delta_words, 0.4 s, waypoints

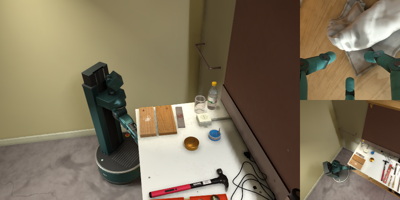R 203 1551 1109, 53 84 7, -83 54 -12, 60, tips 0 -38 153, 33 19 153, -33 19 153. Camera 2096, -4 61 79, 100 7 0

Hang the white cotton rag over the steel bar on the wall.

R right 1 down 40 away 3 tipaway 0 open 1t500500500i500500500m500500500
